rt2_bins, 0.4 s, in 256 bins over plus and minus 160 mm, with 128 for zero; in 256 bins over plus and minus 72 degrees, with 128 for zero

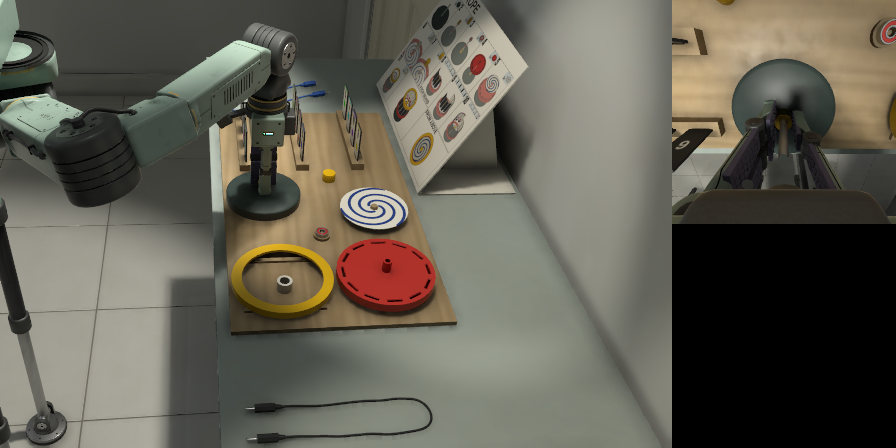R 616 -36 51, 0 0 -100, 0 -100 0, 18. Base. Camera 509 -1135 826, 17 77 -61, 99 -15 9

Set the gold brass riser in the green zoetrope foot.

0 128 128 127 128 128 128 184 128 128 128
